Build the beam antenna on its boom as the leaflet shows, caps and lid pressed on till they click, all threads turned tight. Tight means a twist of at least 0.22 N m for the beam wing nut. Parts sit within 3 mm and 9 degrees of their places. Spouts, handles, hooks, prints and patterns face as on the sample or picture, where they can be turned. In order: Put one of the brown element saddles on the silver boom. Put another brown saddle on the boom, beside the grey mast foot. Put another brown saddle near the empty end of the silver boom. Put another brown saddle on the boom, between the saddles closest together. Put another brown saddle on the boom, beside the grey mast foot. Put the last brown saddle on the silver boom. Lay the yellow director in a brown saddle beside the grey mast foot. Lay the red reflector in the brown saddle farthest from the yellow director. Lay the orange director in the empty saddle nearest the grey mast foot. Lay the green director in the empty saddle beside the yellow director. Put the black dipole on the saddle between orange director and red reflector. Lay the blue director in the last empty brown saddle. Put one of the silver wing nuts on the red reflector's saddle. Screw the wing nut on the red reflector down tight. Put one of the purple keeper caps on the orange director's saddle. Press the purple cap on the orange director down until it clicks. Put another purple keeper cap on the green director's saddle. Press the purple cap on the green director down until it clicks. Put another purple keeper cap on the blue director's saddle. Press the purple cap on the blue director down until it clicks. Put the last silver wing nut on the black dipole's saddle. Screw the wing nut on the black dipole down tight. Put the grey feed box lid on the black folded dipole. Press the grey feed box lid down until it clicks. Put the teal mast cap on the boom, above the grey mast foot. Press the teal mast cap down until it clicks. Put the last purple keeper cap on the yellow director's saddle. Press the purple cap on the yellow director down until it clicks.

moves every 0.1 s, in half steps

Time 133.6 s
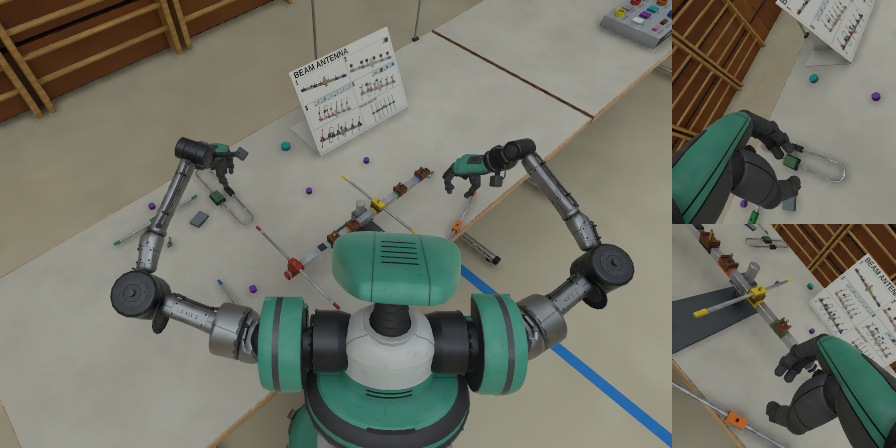C554 R582745457500600499413500550032t515523624i524570626m507570625r490540566l479539559e637714373 L422728461500600500498500400028t515475624i524432626m506431625r490459566l479461560e394708357

B508499483
hold
hold
hold
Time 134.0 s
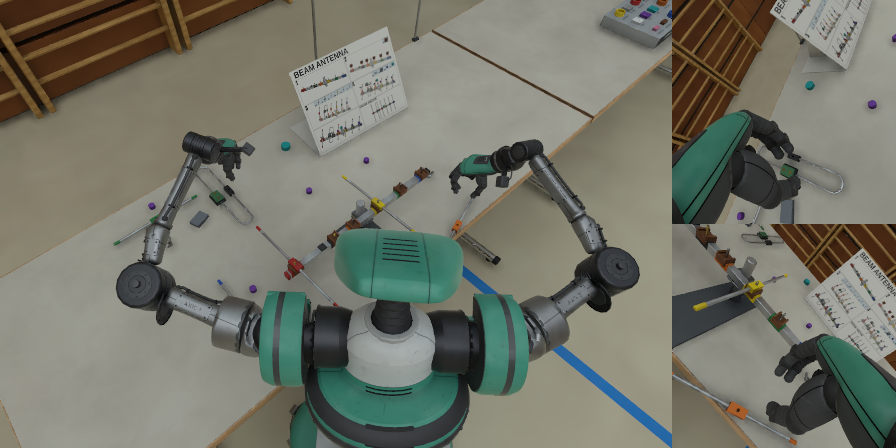C554 R585744456500600500414500551032t515523624i524570626m507570625r490540566l479539559e639714371 L424728463500600501496501400028t515475624i524432626m506431625r490459566l479461560e396708363

hold
hold
hold
hold
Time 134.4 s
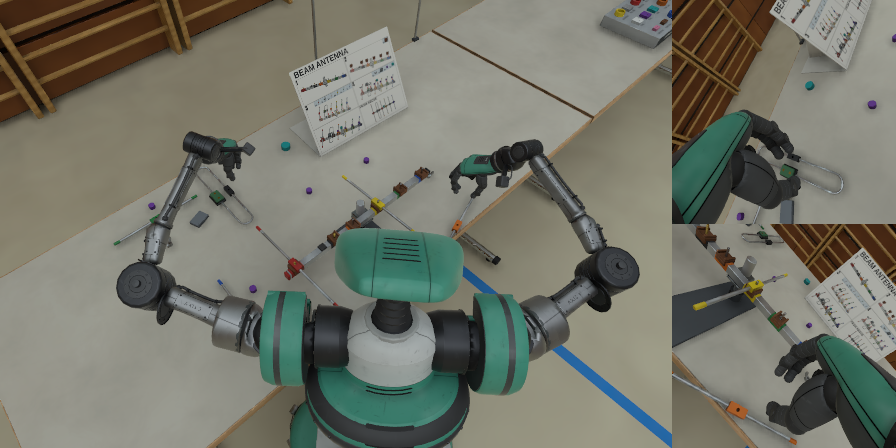C554 R585745457500600500414500551032t515523624i524570626m507570625r490540566l479539559e639714371 L424728463500600500496500400028t515475624i524432626m506431625r490459566l479461560e396708363

hold
R502510500
R502526500
R506552498
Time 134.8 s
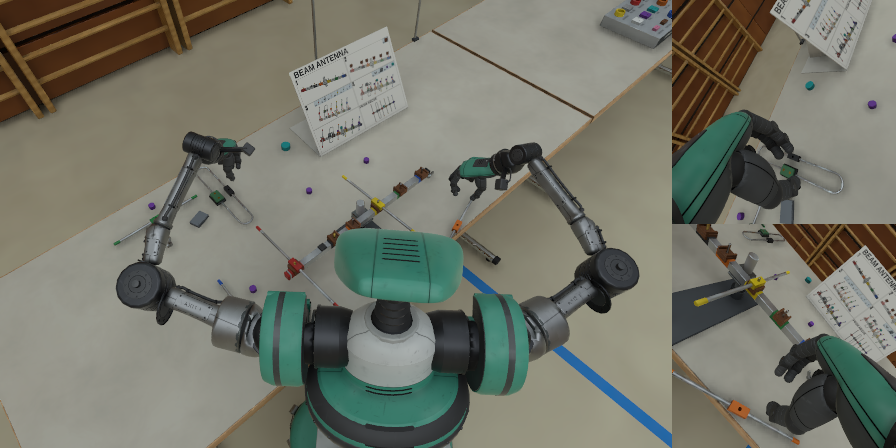C554 R585748457500600500414500551032t515523624i524570626m507570625r490540566l479539559e639714371 L424728463500600500496500400028t515475624i524432626m506431625r490459566l479461560e396708363

R508570497500502500500
R508580497
R506576498500502500500
R506558498
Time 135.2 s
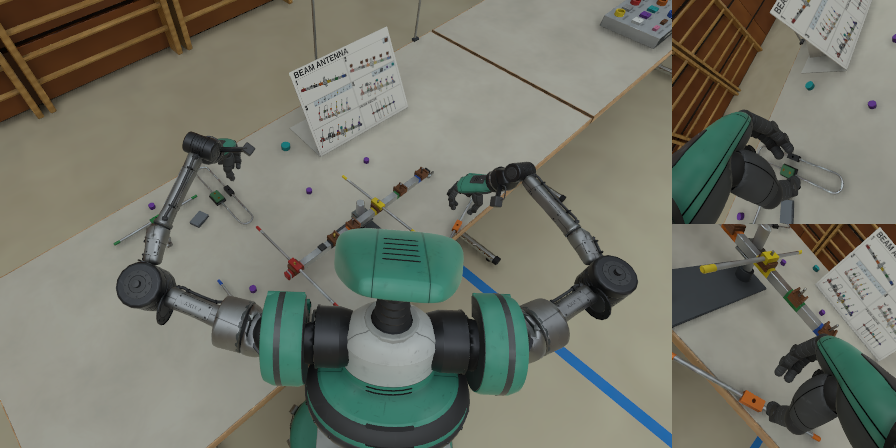C554 R587765456500600499415501553032t515523624i524570626m507570625r490540566l479539559e640719369 L424728463500600500496500400028t515475624i524432626m506431625r490459566l479461560e396708363

R504536498
R502516498
hold
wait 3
R500508500
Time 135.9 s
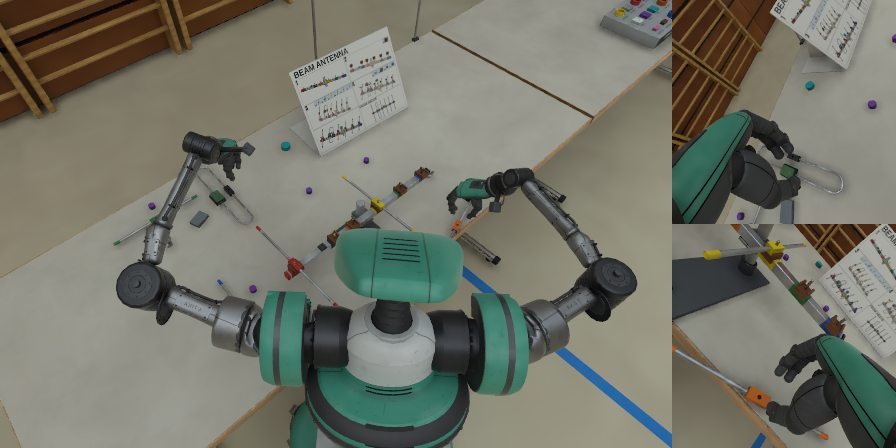C554 R587768456500600499415500553032t515523624i524570626m507570625r490540566l479539559e640721368 L424728463500600500496500400028t515475624i524432626m506431625r490459566l479461560e396708363

R500520500
R500538500e500504500
R500550500e500508498
R500548500e498510500
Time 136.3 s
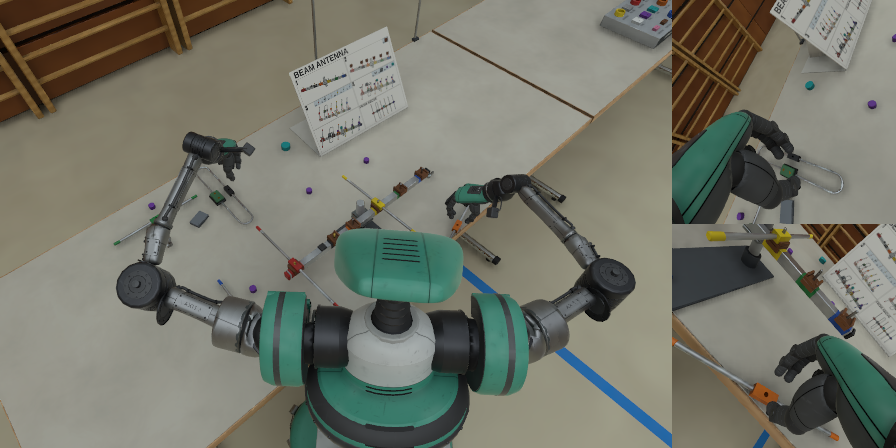C554 R587775456500600499415501552032t515523624i524570626m507570625r490540566l479539559e640722368 L424728463500600500496500400028t515475624i524432626m506431625r490459566l479461560e396708363

R500540498t500503500i500498500m500498500
R500530498t500505499i500496499m500497499
R500522498t500502500i500498500m500498500
R500510500t500504499i500497499m500498499
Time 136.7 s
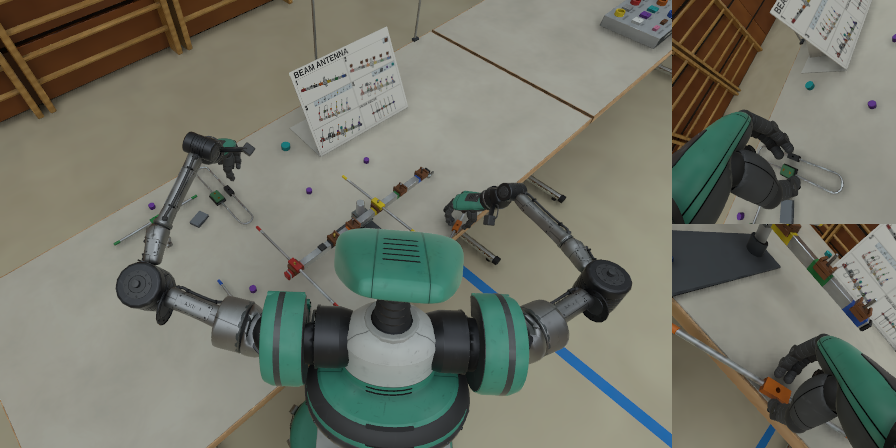C554 R587783456500600499415501552026t515527624i524567625m507568625r490540566l479539559e640724369 L424728463500600500496500400028t515475624i524432626m506431625r490459566l479461560e396708363

Rt500509498i499495499m499496499r500500497l500500498
Rt500499500i500501500m499500500r500500501l500499500
Rt500498501i500500501m500499501r500500501
Rt500500502i501497501m500497501
